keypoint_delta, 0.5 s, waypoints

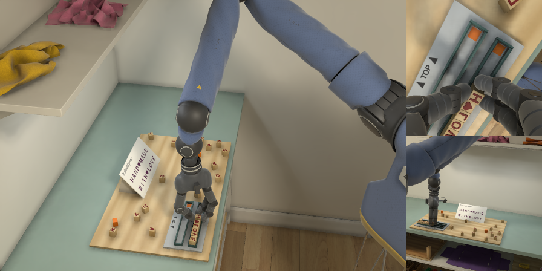R -11 1073 1130, 8 100 -1, 95 -7 30, 6, tips 0 -15 176, 15 10 176, -15 17 179. Base. Camera 1920, 0 57 82, 100 -1 0

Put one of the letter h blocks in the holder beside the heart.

R500500500492501498508499503t500496500i500504500m500504500 B500500500
